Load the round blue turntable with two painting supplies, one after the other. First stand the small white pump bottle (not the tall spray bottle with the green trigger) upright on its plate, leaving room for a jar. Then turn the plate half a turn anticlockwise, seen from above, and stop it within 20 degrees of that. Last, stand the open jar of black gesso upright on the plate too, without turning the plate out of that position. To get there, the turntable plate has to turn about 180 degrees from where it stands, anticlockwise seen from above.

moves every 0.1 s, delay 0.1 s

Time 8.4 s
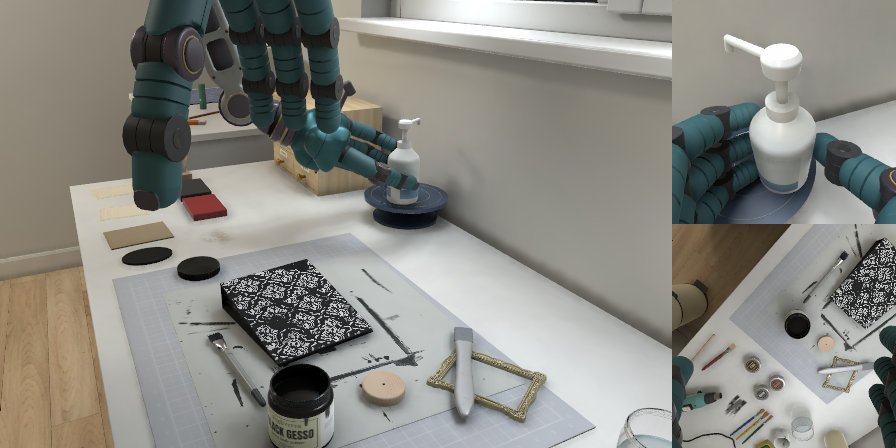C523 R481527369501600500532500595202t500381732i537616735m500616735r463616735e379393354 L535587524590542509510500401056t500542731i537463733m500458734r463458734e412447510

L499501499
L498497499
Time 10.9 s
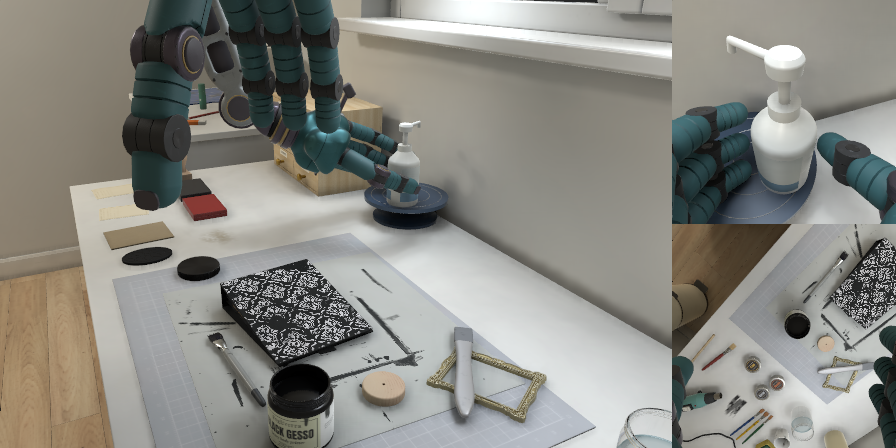C523 R481527369501600500532500595202t500381732i537616735m500616735r463616735e379393355 L535587524590542509510500401075t500552731i537449734m500449734r463449734e412448510

L490496498t500508500i500494500m500494500r500494500
L479495498501501499500t500507500m500495500
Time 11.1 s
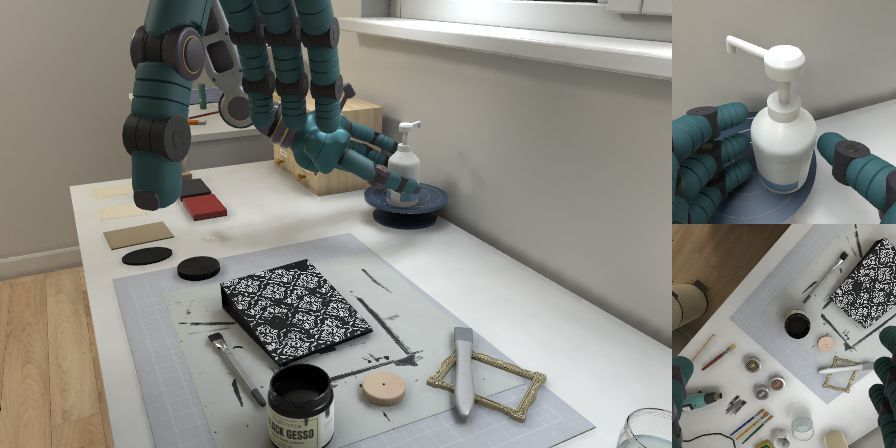C523 R481527369500600500532500595202t500381732i537616735m500616735r463616735e379393355 L534587524590542509510500401078t500554732i537448734m500448734r463448734e412447510

L467494498502503499500
L460494499503506499500
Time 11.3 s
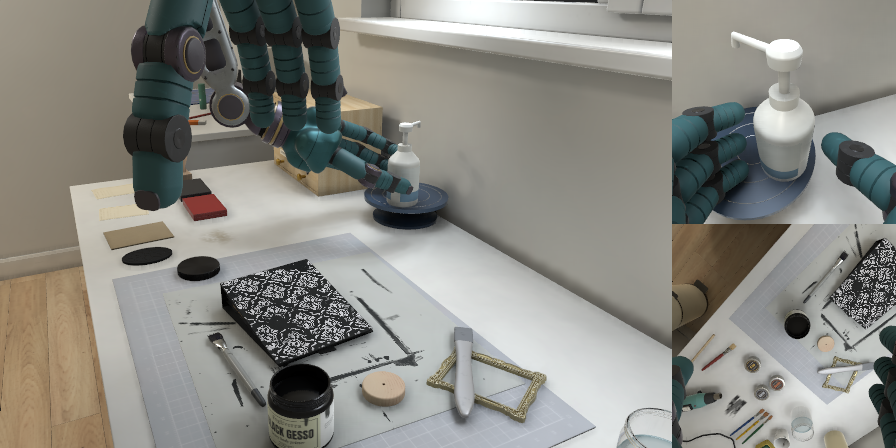C523 R481527369500600500532500595202t500381732i537616735m500616735r463616735e379393355 L527586524590542509509502400086t500558732i537444734m500444734r463444734e410445512

L466497505506509498500
L478502512508512497500
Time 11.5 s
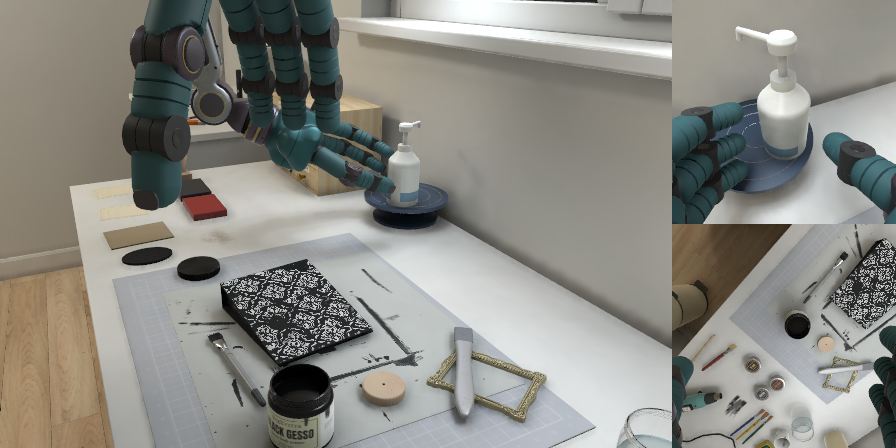C523 R481527369500600500532500595202t500381732i537616735m500616735r463616735e379393355 L519585525591541506504506400087t500559732i537444734m500444734r463444734e407443514

L493506516508514497500
L502510519508514497500
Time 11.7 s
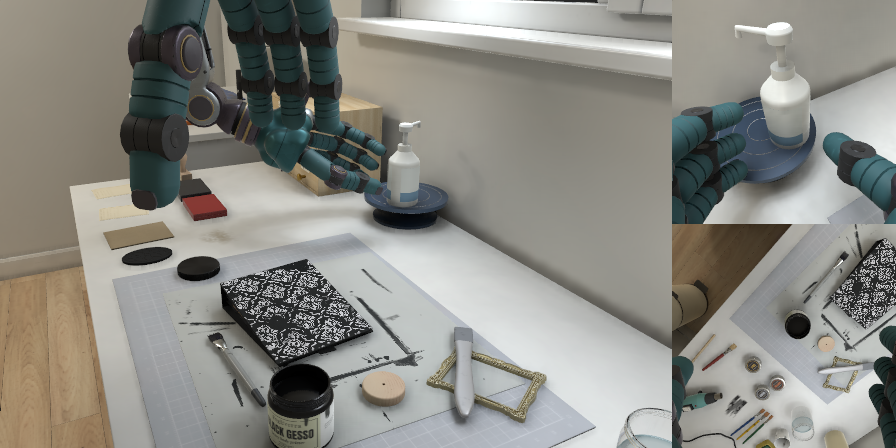C523 R481527368501600500532500595202t500381732i537616735m500616735r463616735e379393354 L517586527592539501497511401087t500559732i537444734m500444734r463444734e406444516

L509511513506510498500
R498498499 L511511506504506499500
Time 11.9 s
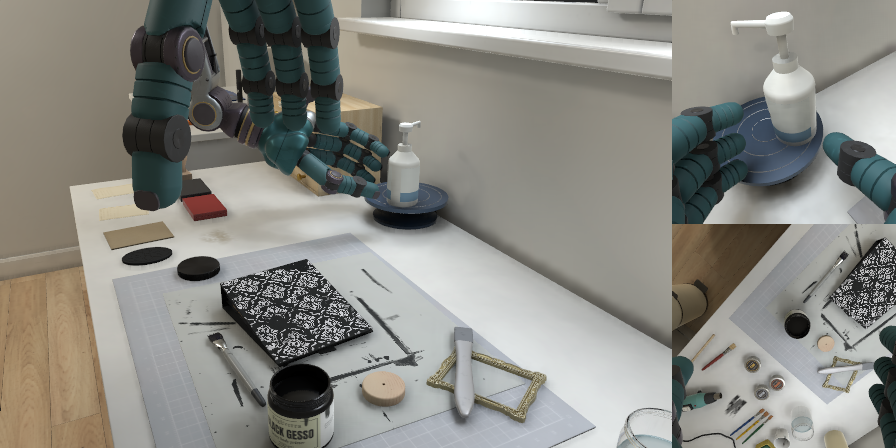C523 R481527369501600500532500595202t500381732i537616735m500616735r463616735e379393354 L519589530592538494487517402087t500559732i537444734m500444734r463444734e405449518

L508506501
hold
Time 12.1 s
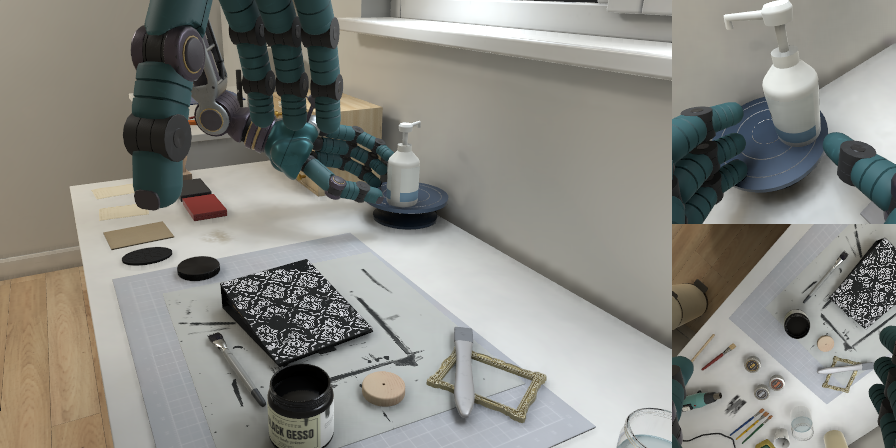C523 R481527369501600500532500595202t500381732i537616735m500616735r463616735e379393354 L522591531593537491483519403087t500559732i537444734m500444734r463442734e406455519

hold
L498500500r500502500
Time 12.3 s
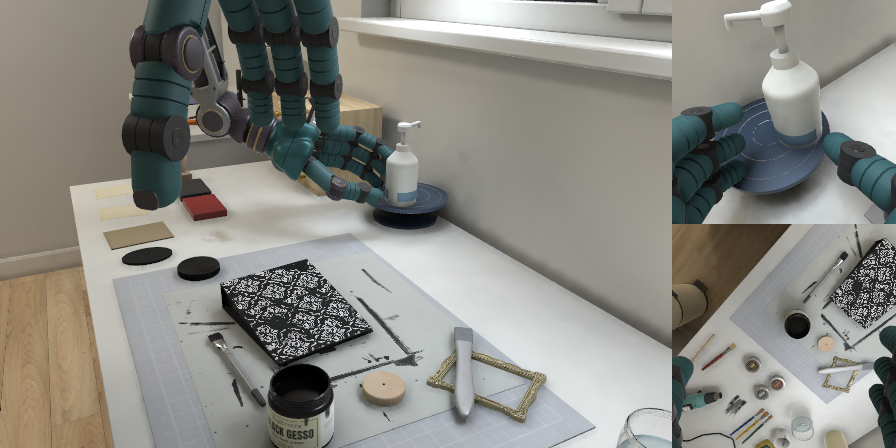C523 R481527369501600500532500595202t500381732i537616735m500616735r463616735e379393354 L522591531593537492483520403087t500559732i537444734m500444734r463442734e406455519

hold
hold
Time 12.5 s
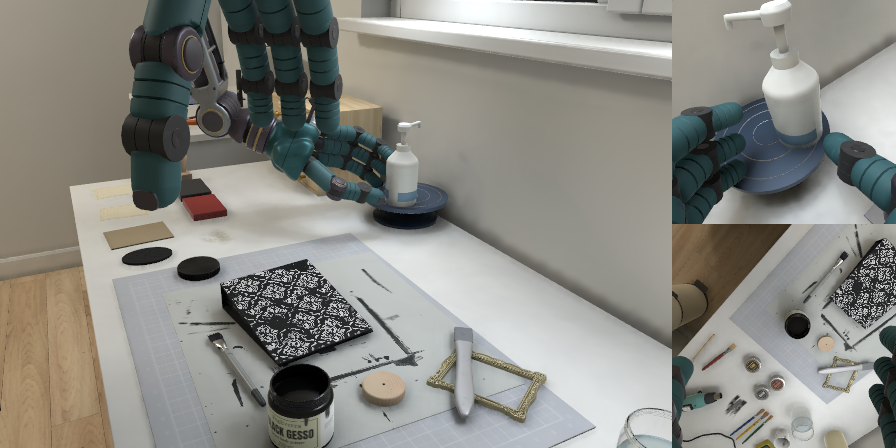C523 R481527369501600500532500595202t500381732i537616735m500616735r463616735e379393354 L522591531593537492484520403087t500559732i537444734m500444734r463443734e406455519

L498500499
L498500499498499501500r500502500
L498499498498498501500
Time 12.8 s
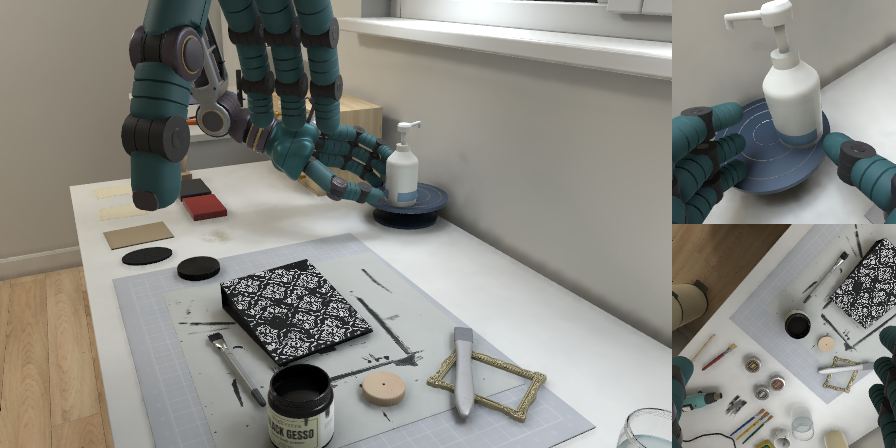C523 R481527369501600500532500595202t500381732i537616735m500616735r463616735e379393354 L522591531593537492484520403087t500559732i537444734m500444734r463443734e406455519

hold
hold
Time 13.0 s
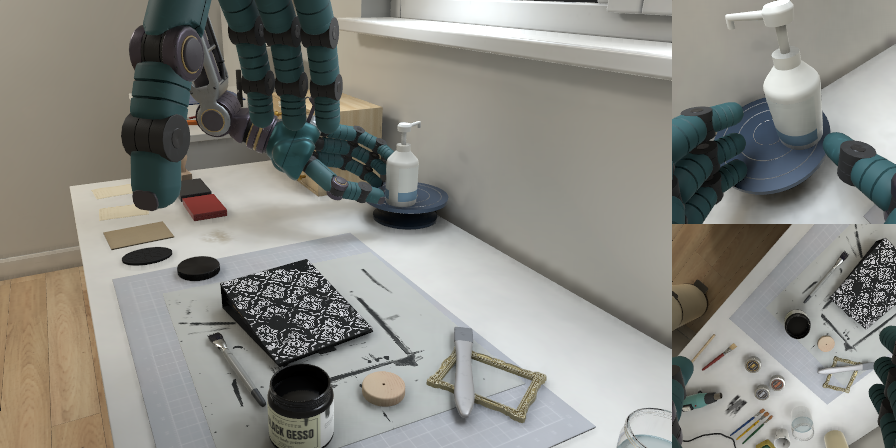C523 R481527369501600500532500595202t500381732i537616735m500616735r463616735e379393354 L522591531592537493485519403087t500559732i537444734m500444734r463443734e406454518

L498499498
L496499495
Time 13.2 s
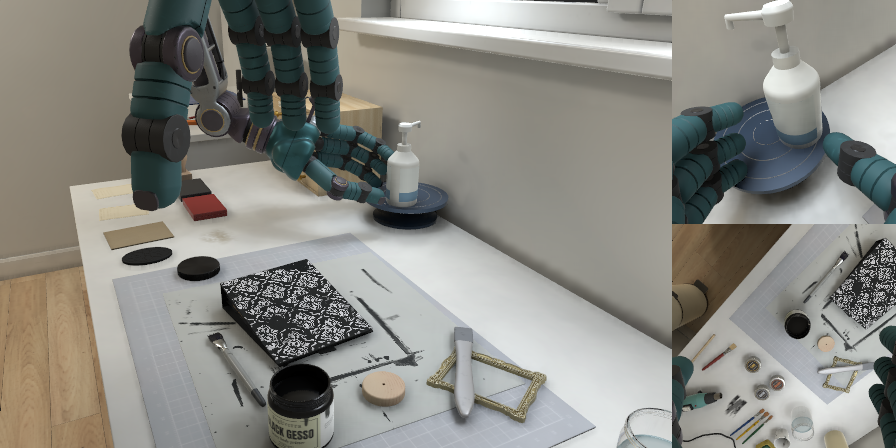C523 R481527369501600500532500595202t500381732i537616735m500616735r463616735e379393354 L522591531592537493485519403087t500559732i537444734m500444734r463443734e406454518

L495499490498499500500
L494499486499498500500
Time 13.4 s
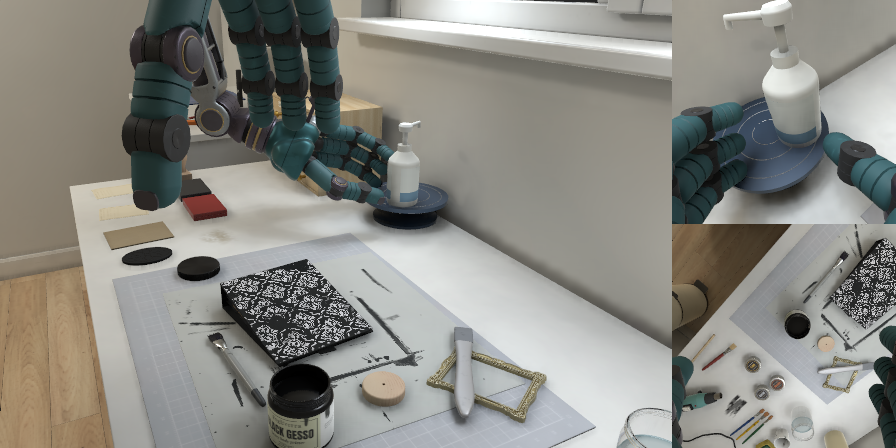C523 R481527369500600500532500595202t500381732i537616735m500616735r463616735e379393354 L521591530592538493485519403087t500559732i537444734m500444734r463443734e406453518

L495499479499498501500
L497498474499498501500
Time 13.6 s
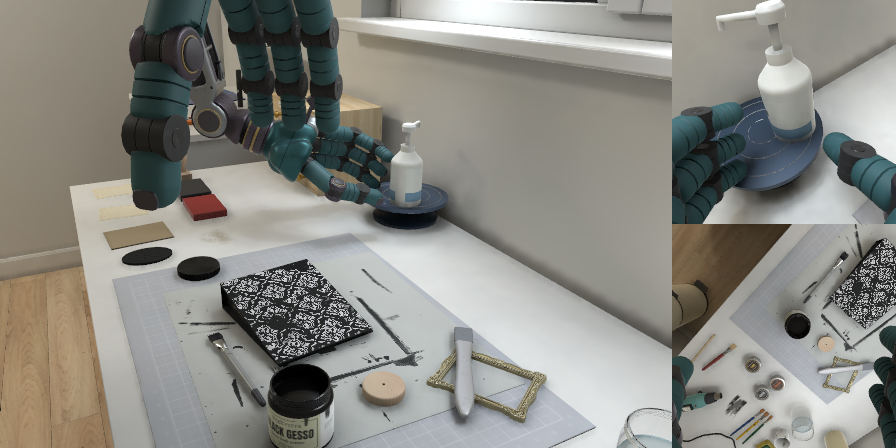C523 R481527369500600500532500595202t500381732i537616735m500616735r463616735e379393354 L521591528593537494487519403087t500559732i537444734m500444734r463443734e406453518

L500498471499497500500
L504499469499497500500
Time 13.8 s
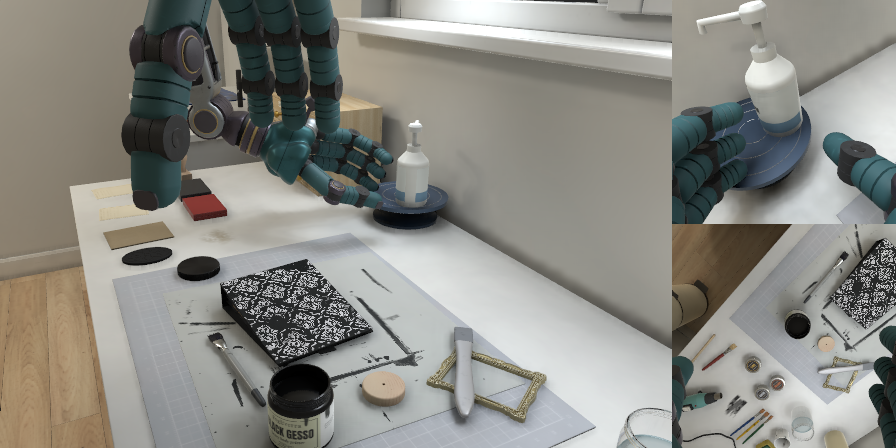C523 R481527369500600500532500595202t500381732i537616735m500616735r463616735e379393354 L520591522592538497489519402087t500559732i537444734m500444734r463443734e409451515

L509499469499497500500
L513499471499497500500
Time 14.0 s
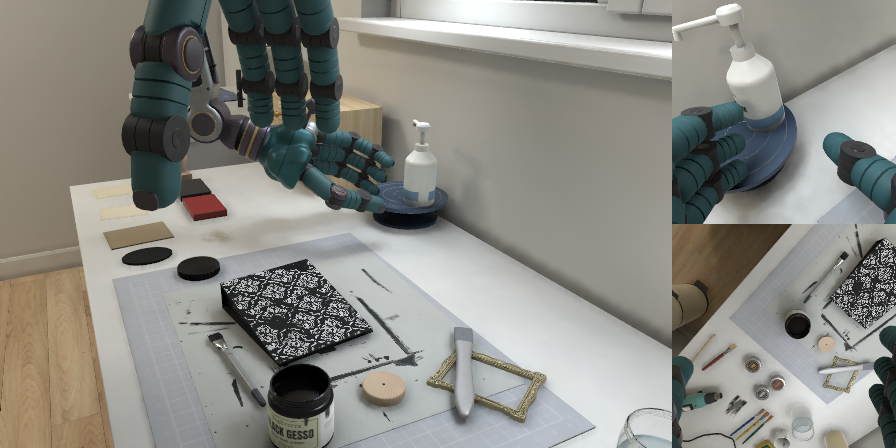C523 R481527369500600500532500595202t500381732i537616735m500616735r463616735e379393354 L521591517593538498491519402087t500559732i537444734m500444734r463444734e410451514

L518499473499498500500r500501501
L521499476500497500500
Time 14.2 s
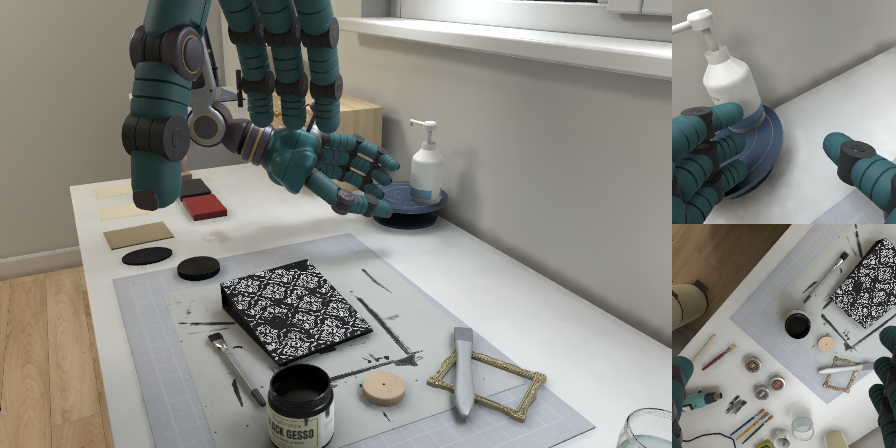C523 R481527369501600500532500595202t500381732i537616735m500616735r463616735e379393355 L525591510593538501494518402087t500559732i537444734m500444734r463443734e413451509

L524499481500497500500
L526499485499497501500r500502500
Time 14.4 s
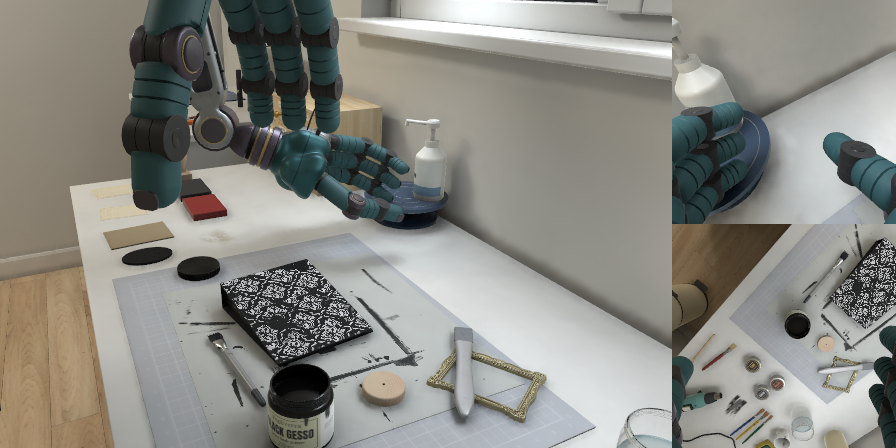C523 R481527369501600500532500595202t500381732i537616735m500616735r463616735e379393355 L530591505593537503496519402087t500559732i537444734m500444734r463442735e416452505

L528499490499497501500
L529499493499497500500r500503499
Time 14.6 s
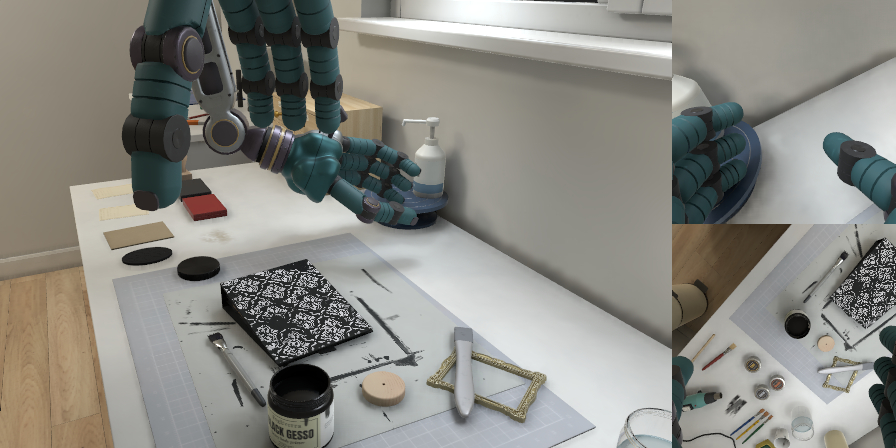C523 R481527369501600500532500595202t500381732i537616735m500616735r463616735e379393355 L534591503593537505497519402087t500559732i537444734m500444734r463442735e417453504

L529499499499496500500r500504499
L529499504499496500500
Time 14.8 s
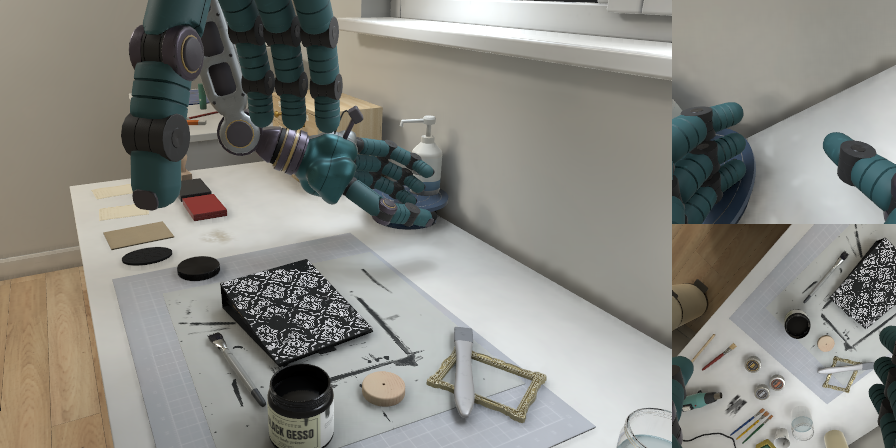C523 R481527369501600500532500595202t500381732i537616735m500616735r463616735e379392355 L541591502592538506499519402087t500559732i537444734m500444734r463441735e419455501

R499498500 L526499507499497500500r500505499
L521499511499497500500
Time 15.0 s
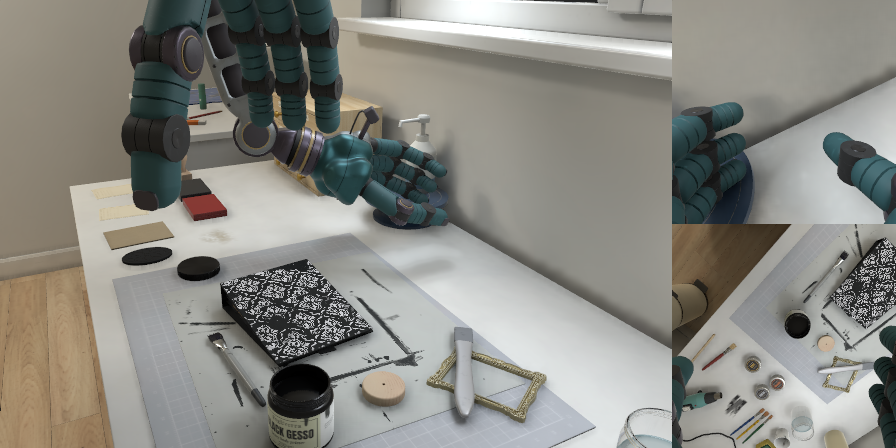C523 R481527369501600500532500595202t500381732i537616735m500616735r463616735e379392355 L548591503592538509502519402087t500559732i537444734m500444734r463442735e421457498

L516499511499497500500
L511499510r500505500
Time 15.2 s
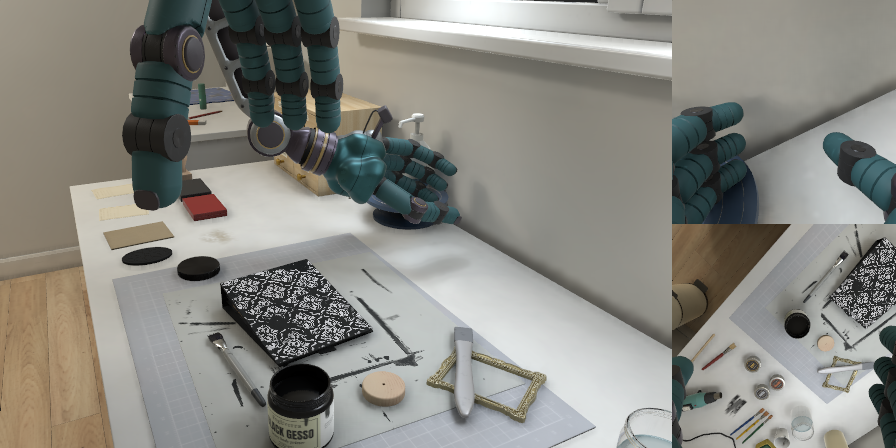C523 R481527369501600500532500595202t500381732i537616735m500616735r463616735e379393355 L553591505592538511504519402087t500559732i537444734m500444734r463442734e422459497

L506499506499499500500
L503499504499499500500
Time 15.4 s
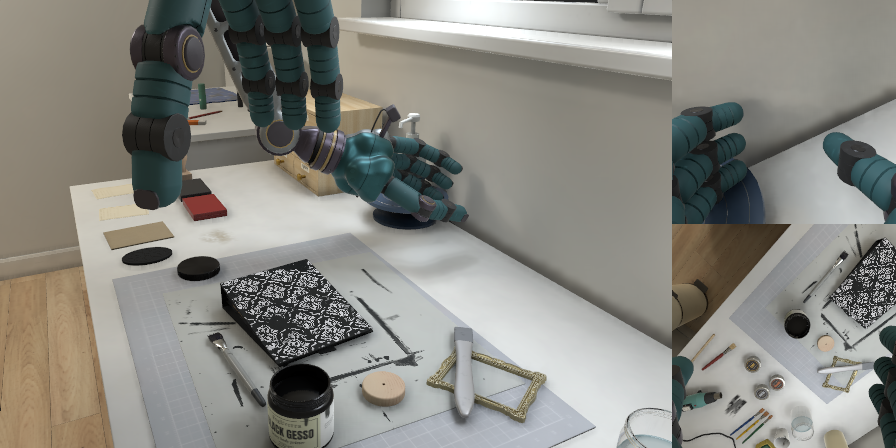C523 R481527369501600500532500595202t500381732i537616735m500616735r463616735e379393355 L556591508592538512505519402087t500559732i537444734m500444734r463443734e422460497

L501499501
hold
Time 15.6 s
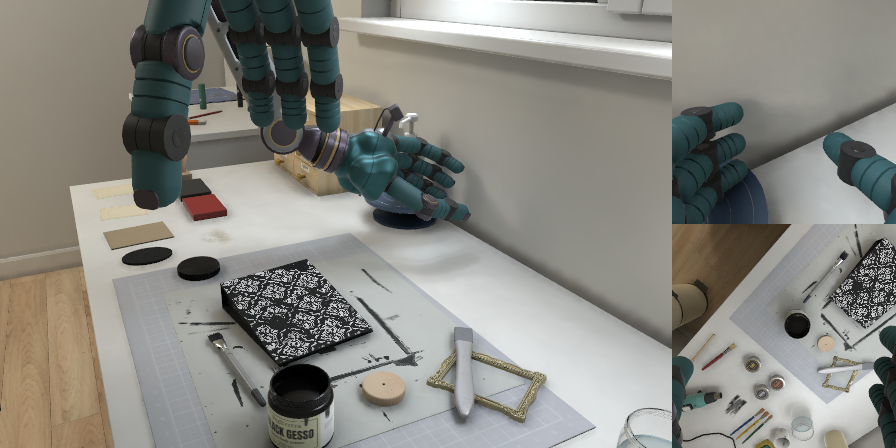C523 R481527369501600500532500595202t500381732i537616735m500616735r463616735e379393355 L557591509592538513506519402087t500559732i537444734m500444734r463444734e422460497

hold
Lr500503500
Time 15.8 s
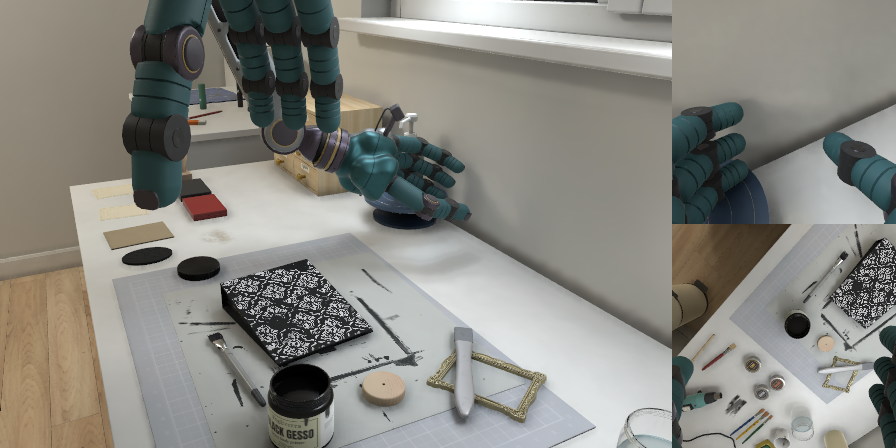C523 R481527369501600500532500595202t500381732i537616735m500616735r463616735e379393355 L557591509592538513506519402087t500559732i537444734m500444734r463444734e422460497

R498498499 L499498499
R498496498 L499493499
R498493497 L497488499t500503500i500497500m500497500r500499500
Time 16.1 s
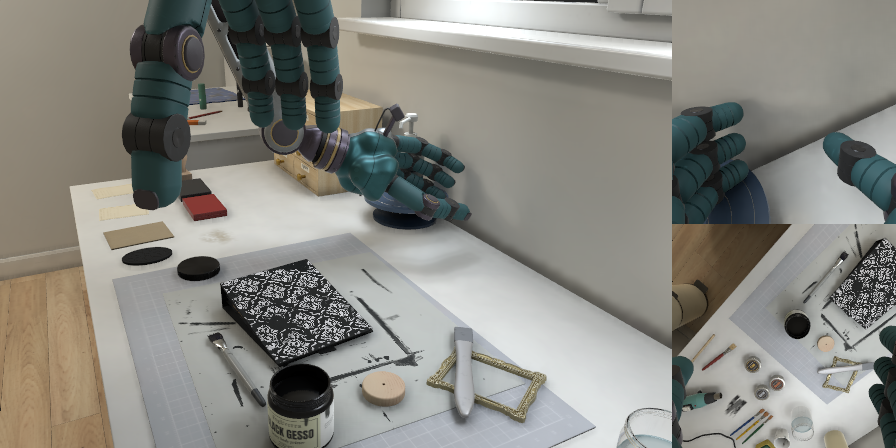C523 R481527369501600500532500595202t500381732i537616735m500616735r463616735e379392354 L557591509592538513506519402087t500559732i537444734m500444734r463445734e422460497

R496488494 L488483498499499501500t500507500i500492500m500493500r500492500
R495483492 L475482494498499502500i500493500m500493500r500491500
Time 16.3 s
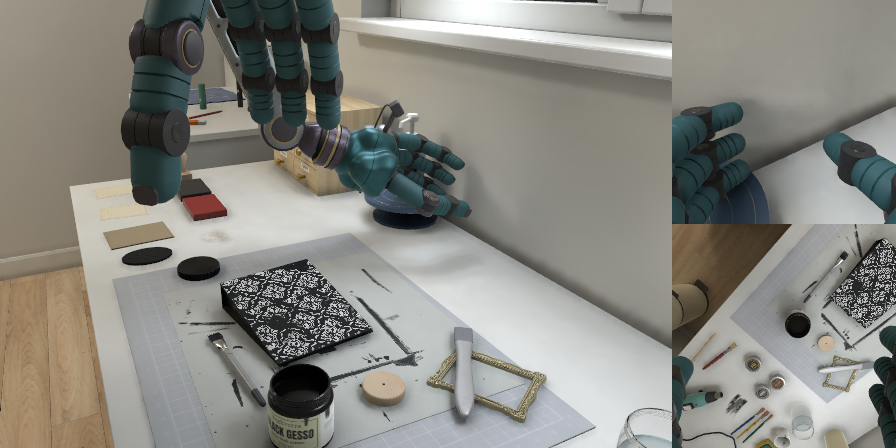C523 R481526368500600500532500595202t500381732i537616735m500616735r463616735e379392354 L556589509591538513506518402089t500560732i537443734m500443734r463445734e422458497

R495478489 L464479486497498503500
R495474488 L458479478497497504500r500496500
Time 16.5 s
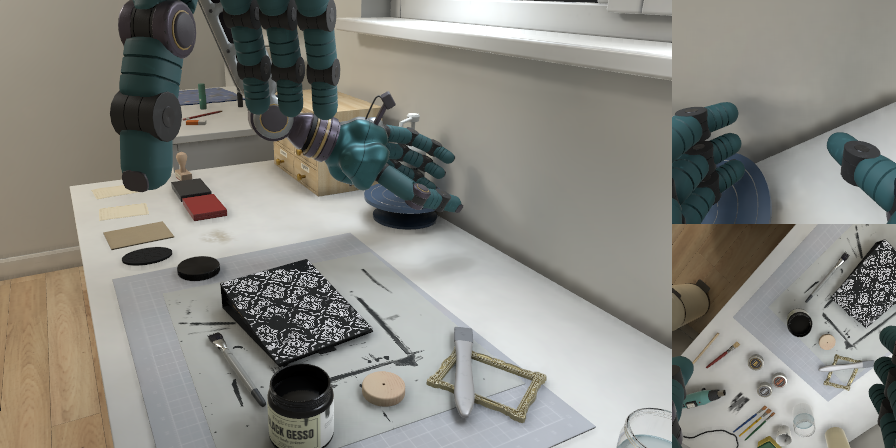C523 R480521366501600500532500595202t500381732i537616735m500616735r463616735e376389352 L547584507590541514508516402099t500565732i537437734m500437734r463438734e420448498

R494471486 L460481467497497504500
R494469485 L465486460497496504500r500499500
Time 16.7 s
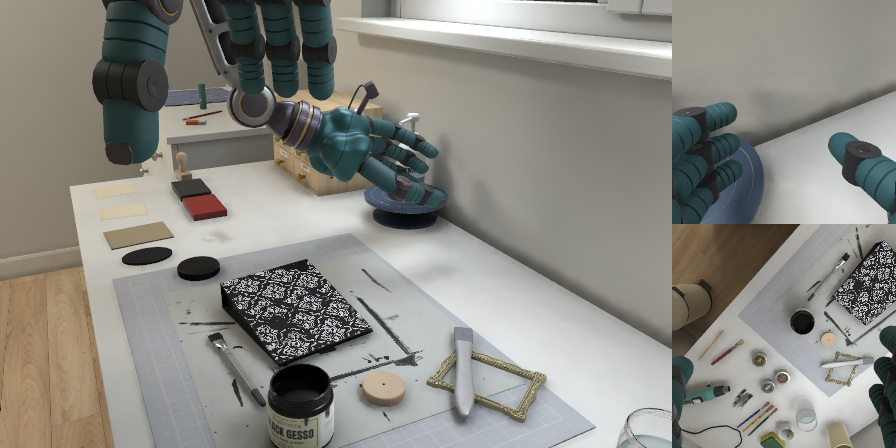C523 R479517364501600500532500595202t500381732i537616735m500616735r463616735e375388351 L541581502589543515509515402100t500566732i537437734m500437734r463437734e419443497

R494467484 L471491454498496504500
R494466484 L475494450498497504500
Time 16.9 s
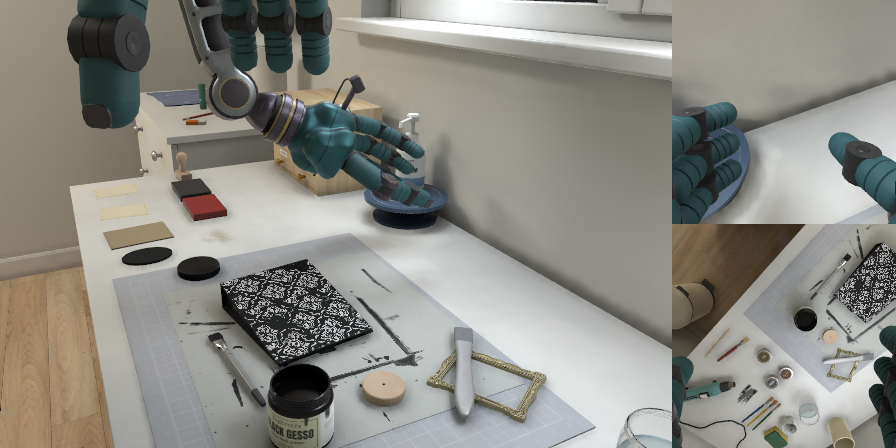C523 R478510360501600500532499595202t500381732i537616735m500616735r463616735e373385349 L533579493587546517512513402101t500566732i537437734m500437734r463436734e419436495

R494467485 L476495449497497505500e509486471
R493468486 L477494449497496505500
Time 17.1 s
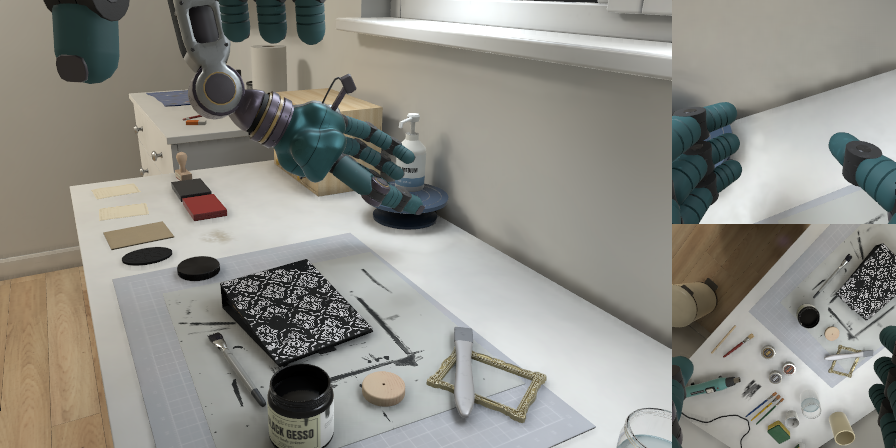C523 R477503357501600500532499595202t500381732i537616735m500616735r463616735e370382347 L528579483585549518514512402101t500566732i537437734m500437734r463436734e420432490

R493470486e496496498 L477494449497496504500
R494473487 L476495448498496504500
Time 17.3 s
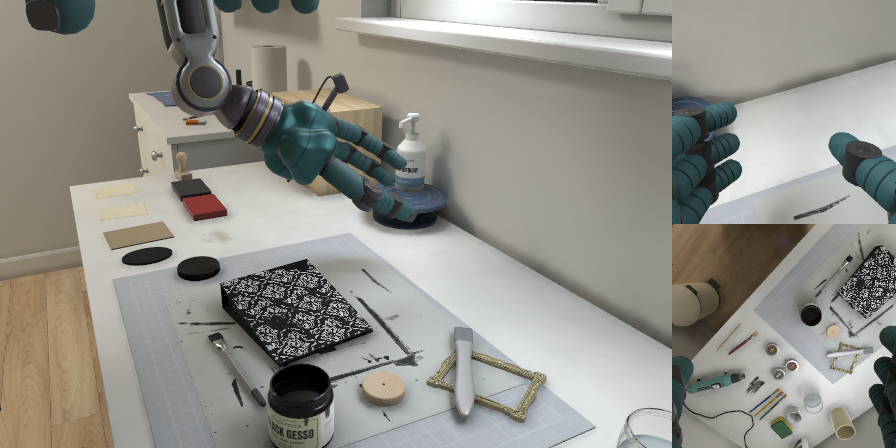C523 R476497354501600500532499595202t500381732i537616735m500616735r463616735e367379345 L523577473583552519516510402101t500566732i537437734m500437734r463436734e421428484

R495478490 L476495449498497505500
R496482492 L477495448498497505500
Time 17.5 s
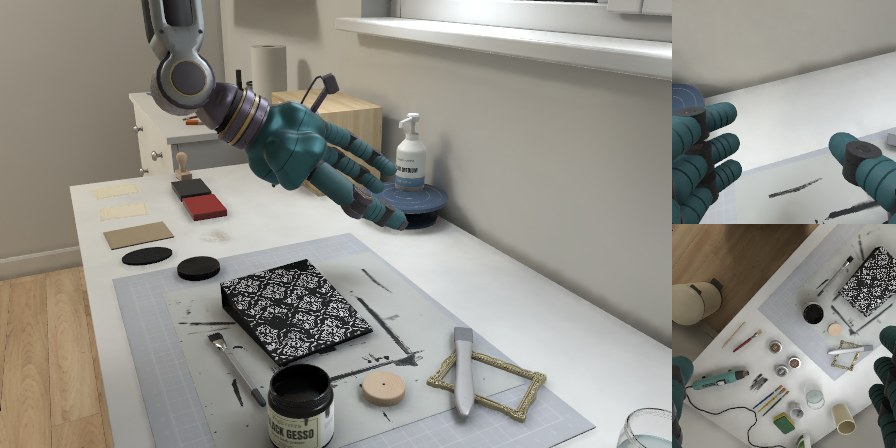C523 R475491352501600501532499595202t500381732i537616735m500616735r463616735e365377344 L518577462581555520519508402101t500566732i537437734m500437734r463436734e423426478

R497487494 L477494449497496504500
R498491496 L476494448497496504500
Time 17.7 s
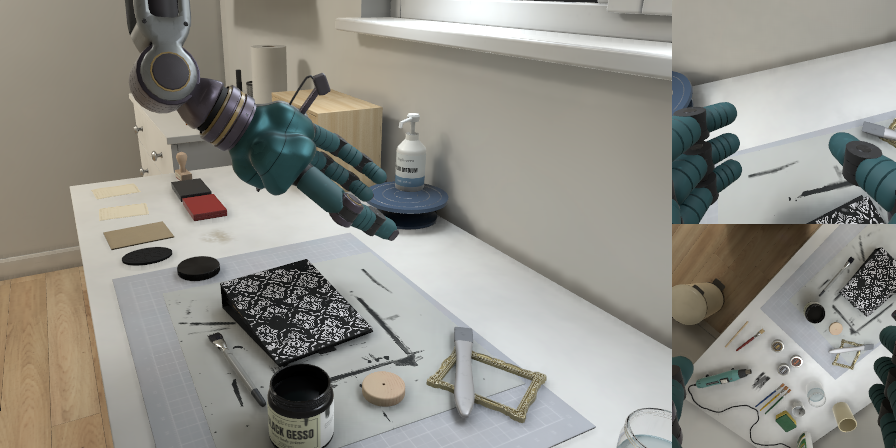C523 R475488350501600500532499595202t500381732i537616735m500616735r463616735e364376343 L513576451579558521521507402101t500566732i537437734m500437734r463436734e424423472

L476494448497497505500
L476495449498497505500
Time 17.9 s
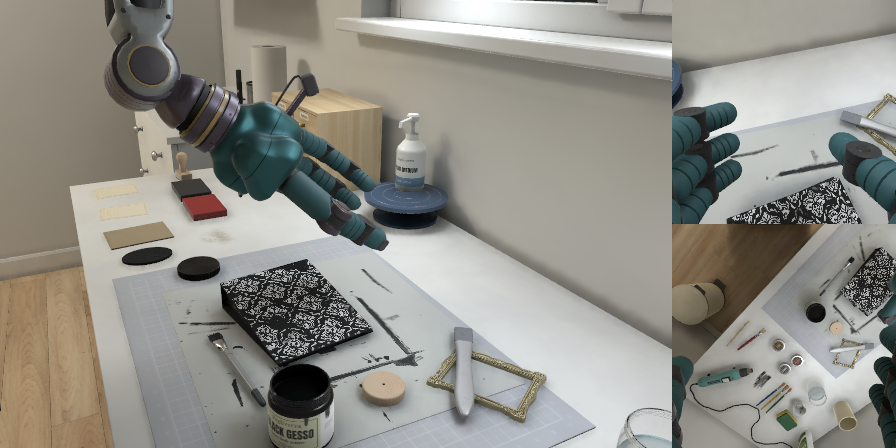C523 R475487350501600500532500595202t500381732i537616735m500616735r463616735e364376343 L508576441576561522523505403101t500566732i537437734m500437734r463436734e425421466

L476495449498496505500
L476495448498496504500
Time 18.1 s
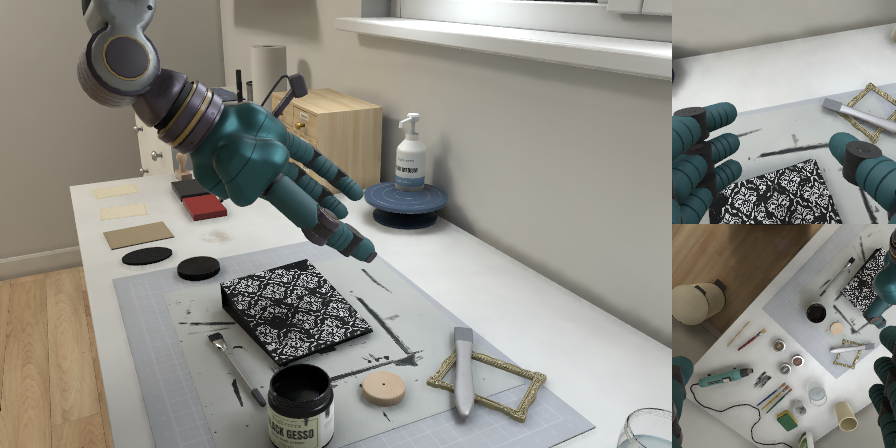C523 R475487350501600500532500595202t500381732i537616735m500616735r463616735e364376343 L502575428573564523526504404101t500566732i537437734m500437734r463436734e426419456

R498498499 L476494448497496504500
L476495448497497505500
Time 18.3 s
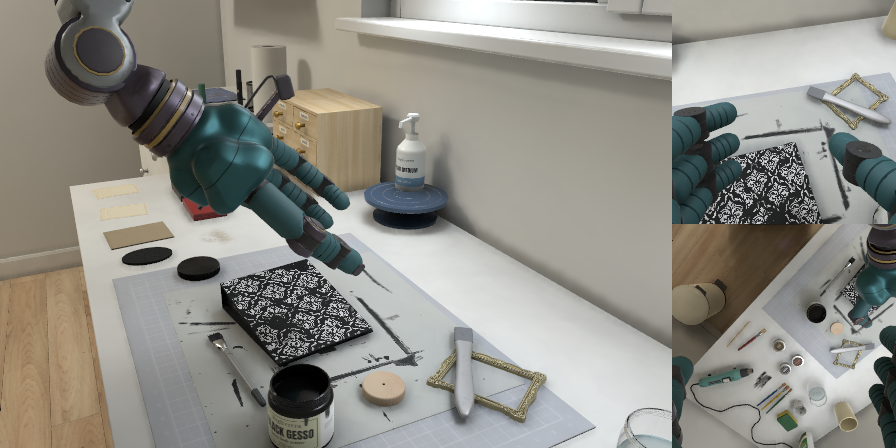C523 R475487350500600500532500595202t500381732i537616735m500616735r463616735e364376343 L497574417570567524529503404101t500566732i537437734m500437734r463436734e427418450

L476494449497497505500e502500472
L476495449498497505500e503503472
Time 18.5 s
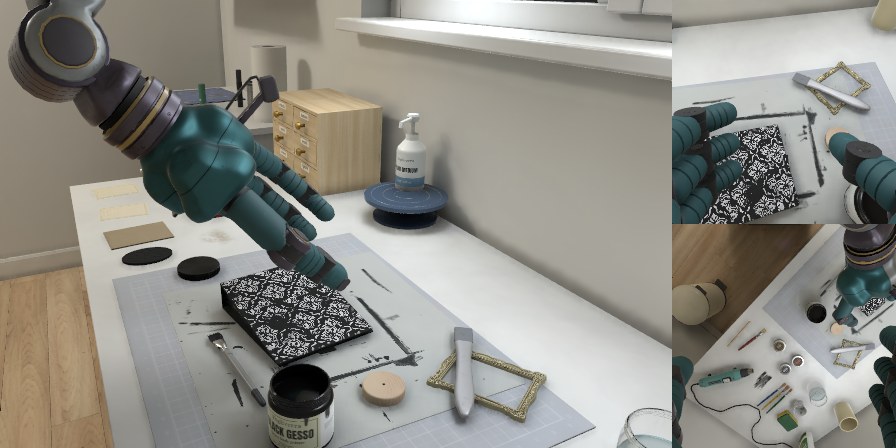C523 R474487349500600500532500595202t500381732i537616735m500616735r463616735e364376343 L493574409568569523531502405101t500566732i537437734m500437734r463436734e427418446

L476495449497497504500
L477495448497496504500
